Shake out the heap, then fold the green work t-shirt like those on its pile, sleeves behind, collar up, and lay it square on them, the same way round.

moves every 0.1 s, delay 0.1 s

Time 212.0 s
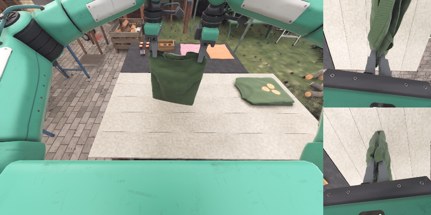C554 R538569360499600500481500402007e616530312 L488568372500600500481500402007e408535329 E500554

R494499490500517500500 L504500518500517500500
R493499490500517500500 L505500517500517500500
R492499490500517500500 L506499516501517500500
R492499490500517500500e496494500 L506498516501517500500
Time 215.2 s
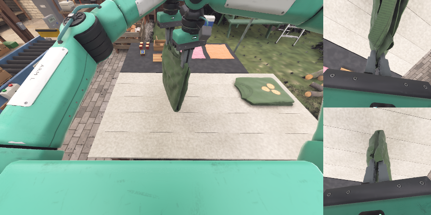C554 R521569350500600501406500466007e606520314 L505568400500600500406500466007e445536332 E500554

L501499499500501500500 B507481493
B510474491
B512467489
B514462487
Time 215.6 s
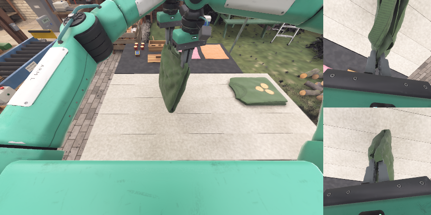C554 R521569351500600501406500466007e604520314 L505568400500600500406500467007e443536331 E500554

B516457485
B517452484
L500498498500500500500 B519447483
B520444481
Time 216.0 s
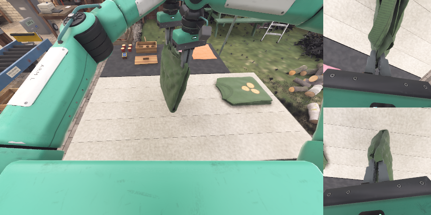C554 R521569350500600501406500466007e603520314 L505568400500600500406500467007e442536330 E500554

L501499498 B521440479
B522437479
B523436478
B524434477
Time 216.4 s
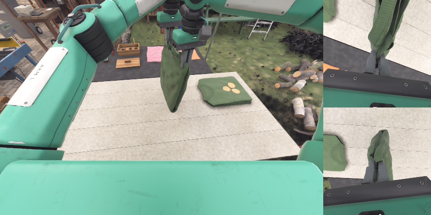C554 R521569350500600501406500466007e601520314 L505568400500600500406500467007e441536330 E500554

B524433477
B524433478
B523434478
B523435478
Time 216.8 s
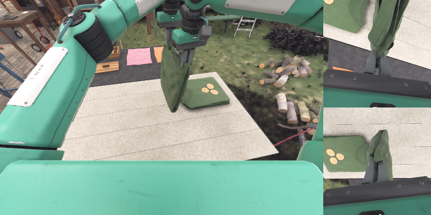C554 R521569350500600500406500466007e601520313 L505568399500600500406500467007e440536330 E500554

B522437478
B522440479
B520443480
B519446482
